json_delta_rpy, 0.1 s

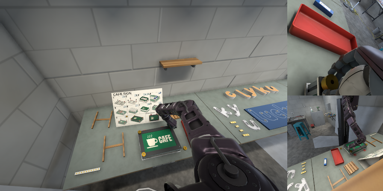R 403 -430 895, 0 0 -100, -77 -64 0, 21, tips 12 21 105, 20 56 105, 5 55 105, -8 33 56, -18 33 50. Base. Head -28 42. Camera 125 -42 1607, 66 -34 -67, -47 -89 0

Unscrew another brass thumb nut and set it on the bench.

{"arm": {"rotation": {"roll": 0.2, "pitch": -0.2, "yaw": -0.6}, "grip": 0.08, "thumb": {"thumb_x": -0.3, "thumb_y": 1.0, "thumb_z": 0.2}, "index": {"index_x": -0.8, "index_y": 1.2, "index_z": 0.2}, "middle": {"middle_x": 1.0, "middle_y": 3.9, "middle_z": 0.0}}, "base": {"forward": -0.1, "left": 0.0, "turn_left": -0.1}}
